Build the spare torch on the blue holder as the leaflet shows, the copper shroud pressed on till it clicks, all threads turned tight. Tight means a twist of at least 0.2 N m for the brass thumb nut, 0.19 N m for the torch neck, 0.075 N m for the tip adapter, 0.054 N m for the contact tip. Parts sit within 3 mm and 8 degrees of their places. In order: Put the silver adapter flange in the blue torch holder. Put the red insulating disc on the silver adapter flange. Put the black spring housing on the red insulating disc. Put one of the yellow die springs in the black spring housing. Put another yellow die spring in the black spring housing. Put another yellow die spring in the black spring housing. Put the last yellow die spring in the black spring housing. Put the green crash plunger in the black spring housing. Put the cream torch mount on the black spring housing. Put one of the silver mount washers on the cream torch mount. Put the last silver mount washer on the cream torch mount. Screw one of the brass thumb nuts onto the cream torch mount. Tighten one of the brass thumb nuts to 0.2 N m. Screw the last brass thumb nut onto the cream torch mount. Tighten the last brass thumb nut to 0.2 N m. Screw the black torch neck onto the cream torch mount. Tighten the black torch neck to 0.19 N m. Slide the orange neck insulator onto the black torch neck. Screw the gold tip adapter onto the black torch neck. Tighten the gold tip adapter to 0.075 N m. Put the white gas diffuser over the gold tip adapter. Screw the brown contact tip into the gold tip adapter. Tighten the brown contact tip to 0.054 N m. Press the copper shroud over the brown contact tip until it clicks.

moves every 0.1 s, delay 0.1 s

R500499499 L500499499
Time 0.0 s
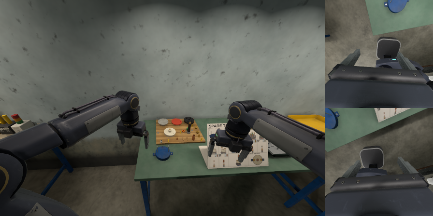C530 R562604322500600500598500478110e578543245 L463602338500600500598500478110e426542269 E513530

R500497499 L500497499
R500491499e500491500 L500491499e500491500
R500483499e500482500 L500483499e500482500
R500476499e500477500 L500476498e500477500
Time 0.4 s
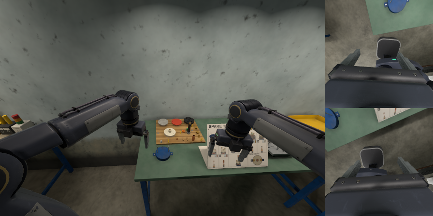C530 R562604322500600500598500478110e578544245 L463602338500600500598500478110e426544269 E513530

R500472499e500478500 L500472498e500478500
R499473499e500478500 L500472499e500478500
R499476499e500478500 L500476499e500478501
R500478499e500478500 L500479499e500478501
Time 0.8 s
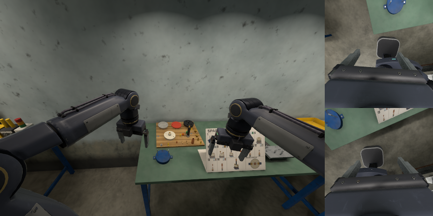C530 R562602322500600500598500478110e578544245 L463600337500600500598500478110e426543269 E513530

R500478499e500478500 L500479499e500478500
R500481498e500478500 L500481499e501478500
R500487498e501481500 L500486499e500480500
hold
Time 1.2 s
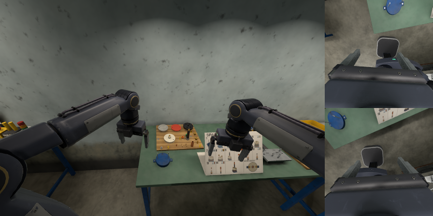C530 R562603322500600500598500478110e578544245 L463601337500600500598500478110e426543269 E513530

hold
hold
hold
hold
B501499501
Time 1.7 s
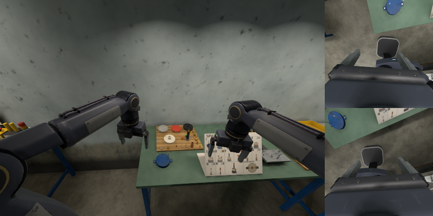C530 R562604322500600500598500478110e578543245 L463602338500600500598500478110e426542269 E513530

B504497507
B509493518
B515488530
B521484541
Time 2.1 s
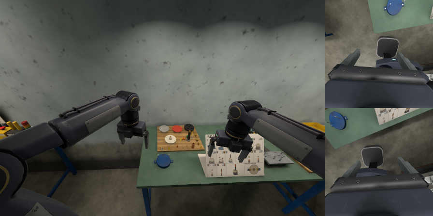C529 R562604322500600500598500478110e579543247 L463602338500600500598500478110e426542269 E513530

B527480552
B531477559
B535475566
B540472574
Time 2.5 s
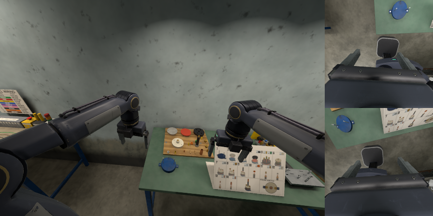C529 R562604322500600500598500478110e578543246 L463602338500600500598500478110e426542269 E513530

B541471577
B543470581
B543471581
B542471579
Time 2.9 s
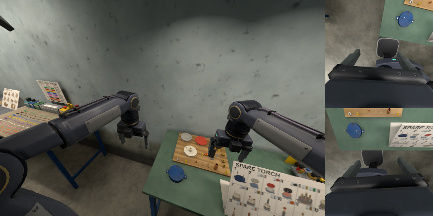C529 R562604322500600500598500478110e578543246 L463602338500600500598500478110e426542269 E513530

B540472576
B537473571
B535475566
B530478556
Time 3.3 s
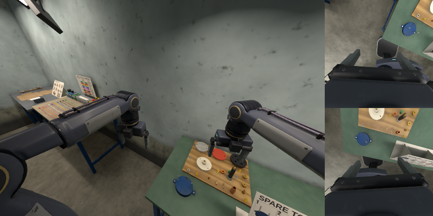C530 R562604322500600500598500478110e578543245 L463602337500600500598500478110e426542269 E513530

B525482547
B519486537
B513490527
B507494514
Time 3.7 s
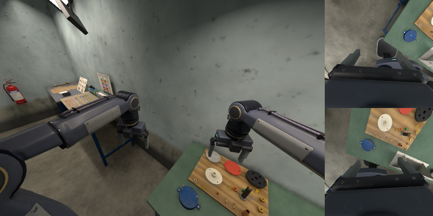C530 R562604322500600499598500478110e578543245 L463602337500600500598500478110e425542268 E513530

hold
hold
hold
hold
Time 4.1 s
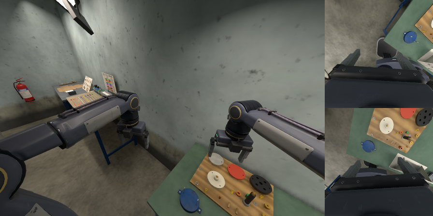C530 R562604322500600500598500478110e578543245 L463602337500600500598500478110e426542268 E513530

hold
hold
hold
E498501
E482512
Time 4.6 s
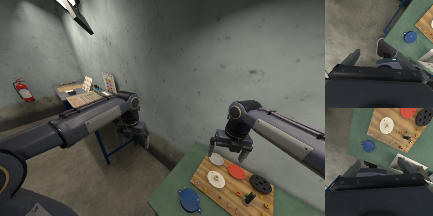C530 R562604322500600500598500478110e578543245 L463602338500600500598500478110e426542269 E513530

E452532
E417555
E389574
E376582
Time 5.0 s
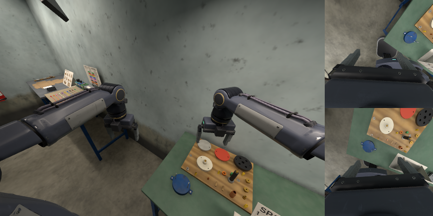C536 R546601332500600500600500494110e574541259 L446600332500600500600500494110e420540258 E504536

E379580
E401565
E437542
hold
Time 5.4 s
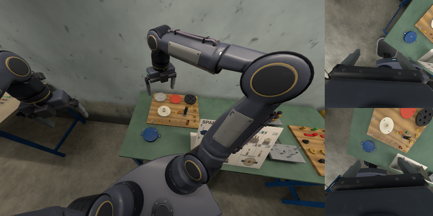C555 R488594347500600500590500543110e548533297 L401592298500600500590500543110e414532221 E475555

hold
hold
hold
hold
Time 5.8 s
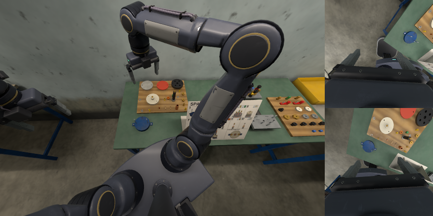C559 R475592347500600500585500553110e540531303 L394591289500600500585500553110e415531213 E468559

hold
R498508510500502500500
R495518523501504500500
R492529537500507500500
R490535546500509500500
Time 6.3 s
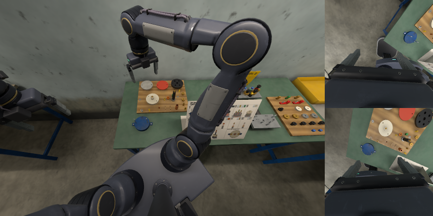C559 R473598353500600500587500549110e538532306 L394591289500600500585500553110e415531213 E468559

R490538551500512500500
R489540553501514501500
R489540552501515501500
R489540553501515500500
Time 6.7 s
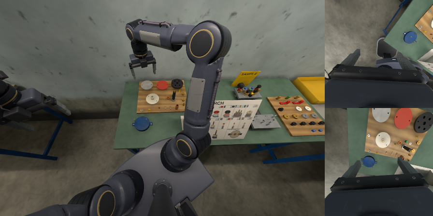C559 R469612372500600499594500535110e526539321 L394591289500600500585500553110e415531213 E468559

R489540553501515500500
R489541552501514501500
R489543550501512501500
R490546546501510500500
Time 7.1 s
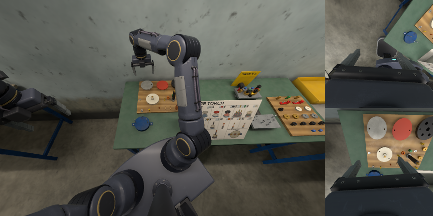C559 R464632397500600499599500512110e513553336 L394591288500600500585500553110e415531213 E468559

R492553535501506500500
R495560524
R498562511501501501500
R499560503
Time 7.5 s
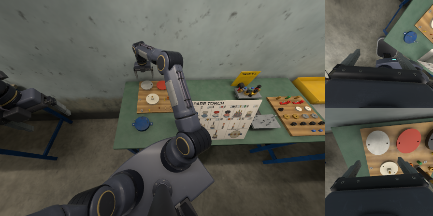C559 R461655411501600499600499505110e504573348 L394591288500600500585500553110e415531213 E468559

R500549499
R500536499
R500524499
R500515499
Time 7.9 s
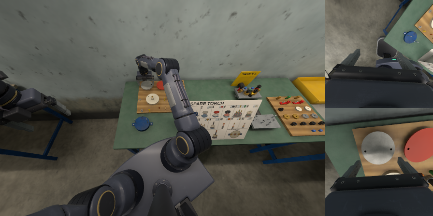C559 R461675411500600500600500504110e502584352 L394591288500600500585500553110e415531213 E468559

R501506500
hold
hold
hold
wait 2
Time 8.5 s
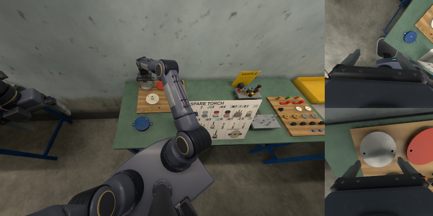C559 R461678411500600500600500504110e501586352 L394591288500600500585500553110e415531213 E468559

R500498498
hold
hold
R501499499
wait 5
R501503499
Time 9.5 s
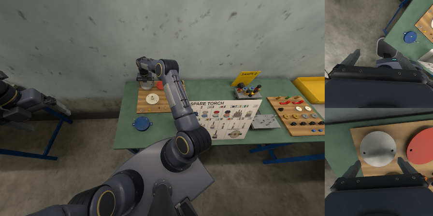C559 R461677411500600500600500504110e501586352 L394591288500600500585500553110e415531213 E468559

R501506499
R501510499
R501511500
R501508502
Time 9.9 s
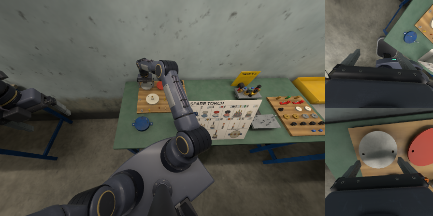C559 R461681411500600500600500504110e501587353 L394591288500600500585500553110e415531213 E468559

R500504505
R500500508
R500499511
R500499512
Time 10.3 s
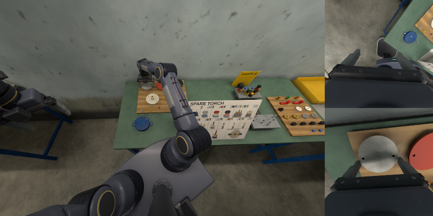C559 R461683413500600500600500504110e500591353 L394591288500600500585500553110e415531213 E468559

R500500509
R500499505
R500499501
hold
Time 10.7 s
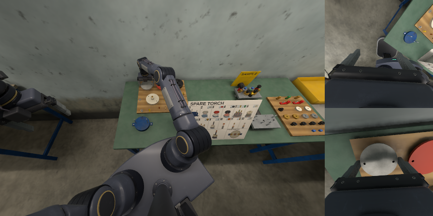C559 R460683418500600500600500504110e499597354 L394591288500600500585500553110e415531213 E468559

R501499499500500500488
R501499499
hold
hold
hold
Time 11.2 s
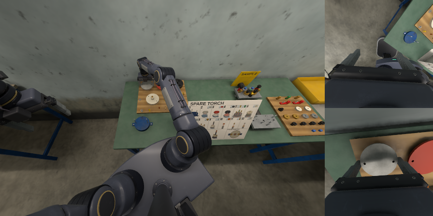C559 R461683418500600500600500504107e498597354 L394591288500600500585500553110e415531213 E468559

hold
R500490498
R500481494
R500470483
R500467468e514450490
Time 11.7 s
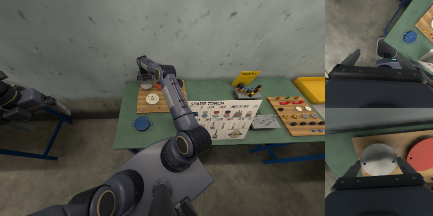C559 R460678416500600500600500504107e499594353 L394591288500600500585500553110e415531212 E468559

R499471453
R498480442
R499487437
R499489436
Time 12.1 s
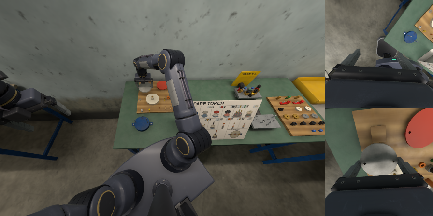C559 R460668396500600500600500504107e505571347 L394590288500600500585500553110e415531213 E468559

R499490437
R499490436
R499490436
R499490438
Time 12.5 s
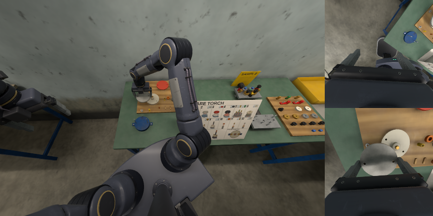C559 R459664369500600500600500504107e507555336 L394590288500600500585500553110e415531213 E468559

R499491438
R499491438
R499492441e499483477
R499494446e498487480
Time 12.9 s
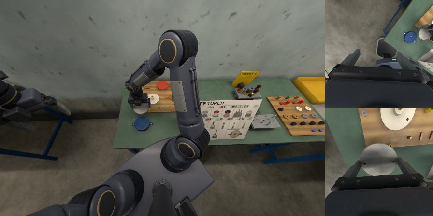C559 R459661343500600500600500504107e507544324 L394591289500600500585500553110e415531213 E468559

R499500457e494493486
R500506469
R500509482
R501508492
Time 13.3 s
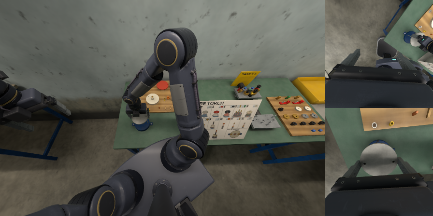C559 R458661328500600500600500504107e505540318 L394591289500600500585500553110e415531213 E468559

R501505497
R501501499
hold
hold
hold
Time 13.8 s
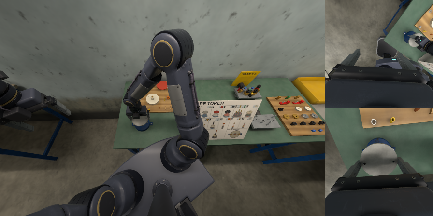C559 R458664326500600500600500504107e503541318 L394591289500600500585500553110e415531213 E468559

hold
hold
hold
hold
R501500500
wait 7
R501500500
R501502501
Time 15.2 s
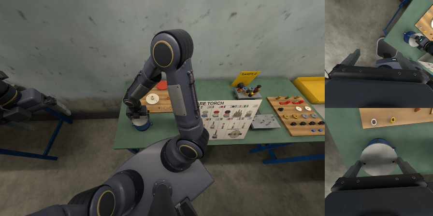C559 R458664326500600500600500504107e502541318 L394591289500600500585500553110e415531213 E468559

R501503501
R501504500
R501504499
R501504499
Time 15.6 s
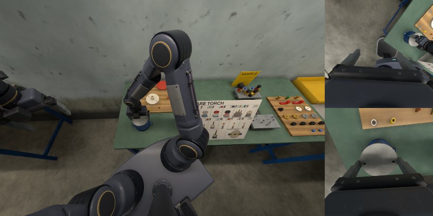C559 R458666327500600500600500504107e501542318 L394591289500600500585500553110e415531213 E468559

R501504499
R501504499
R501504499
R501503499
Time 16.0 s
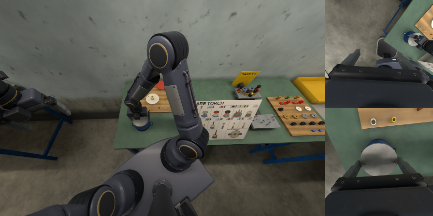C559 R459668326500600500600500504107e500543319 L394591289500600500585500553110e415531213 E468559

hold
hold
hold
R500511499
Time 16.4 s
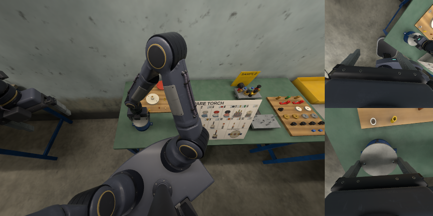C559 R459669326500600500600500504107e499544319 L394591289500600500585500553110e415531213 E468559

R500523499
R501528499
R501525499
R501518499
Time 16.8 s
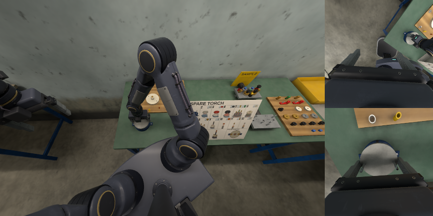C559 R458677326500600500600500504107e492548321 L394591289500600500585500553110e415531213 E468559

R501510499
R501504499
hold
hold
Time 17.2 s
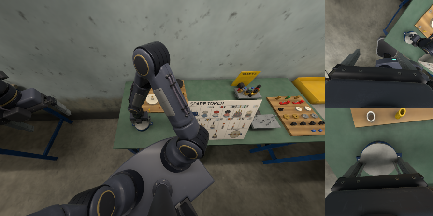C559 R459683326500600500600500504107e488552322 L394591288500600500585500553110e415531213 E468559

R501499499500500500510
hold
hold
hold
R501500500
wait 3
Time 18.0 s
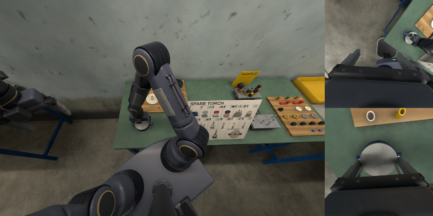C559 R459683326500600500600500504110e488552322 L394591289500600500585500553110e415531213 E468559

hold
R501486500
R501471500
R502456502
R504449506
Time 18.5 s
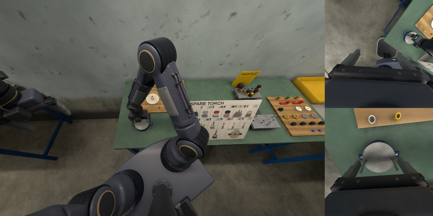C559 R459675326500600500600500504110e492548321 L394591289500600500585500553110e415531213 E468559

R509454516
R514466528e538491503
R519485543
R524499554
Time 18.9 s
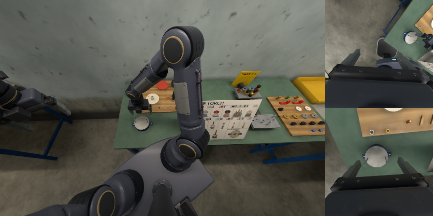C559 R461659333500600500600500504110e509540319 L394591289500600500585500553110e415531213 E468559

R527507557
R528510558
R527512558
R526512556
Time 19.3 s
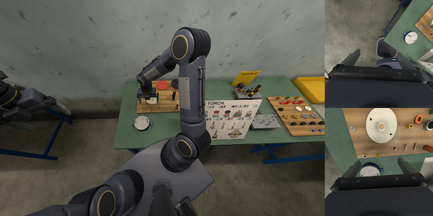C559 R473661360500600499600500504110e516544328 L394590289500600500585500553110e415531213 E468559

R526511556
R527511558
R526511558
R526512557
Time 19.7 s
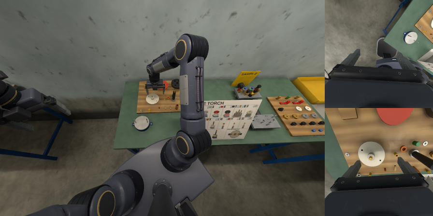C559 R484666384500600499600500504110e520554338 L394590289500600500585500553110e415531213 E468559

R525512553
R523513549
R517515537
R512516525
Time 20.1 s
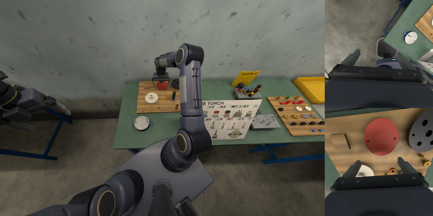C559 R494672406500600499600500504110e523567348 L394590288500600500585500553110e415531213 E468559

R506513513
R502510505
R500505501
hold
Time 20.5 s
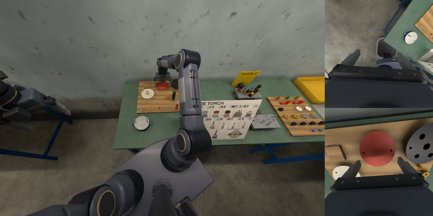C559 R496678411500600499600500504110e523575352 L394590288500600500585500553110e415531213 E468559

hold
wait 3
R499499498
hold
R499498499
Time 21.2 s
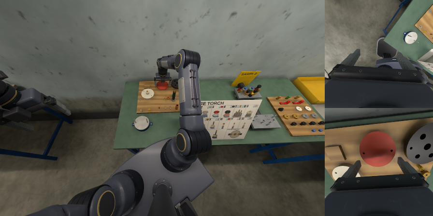C559 R496678411500600500600500504110e523575352 L394590288500600500585500553110e415531213 E468559

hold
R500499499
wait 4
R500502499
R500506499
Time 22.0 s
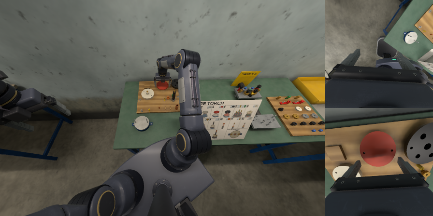C559 R496678411500600500600500504110e523575352 L394590288500600500585500553110e415531213 E468559

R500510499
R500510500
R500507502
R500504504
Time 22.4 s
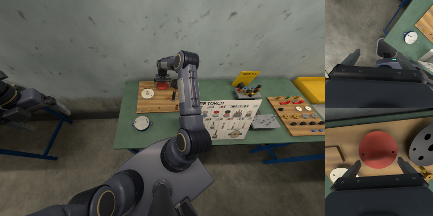C559 R496681411500600500600500504110e522577353 L394590288500600500585500553110e415531213 E468559

R500501509
R500499512
R500499511
R500499509
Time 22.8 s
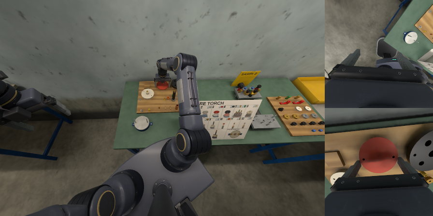C559 R496683415500600500600500504110e521581355 L394590288500600500585500553110e415531213 E468559

R500499505
hold
hold
R500499498500500500488
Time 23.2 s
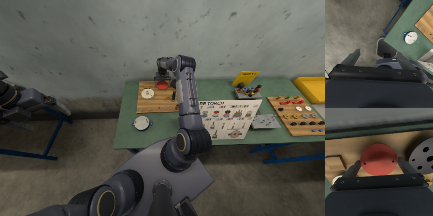C559 R495683418500600500600500504110e521583355 L394590288500600500585500553110e415531213 E468559

hold
R500499499
hold
hold
hold
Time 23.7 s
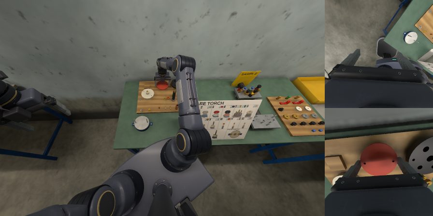C559 R495683418500600499600500504107e521583355 L394590288500600500585500553110e415531213 E468559

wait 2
R500490498
R498480494e505486495
R493470481
R487468466
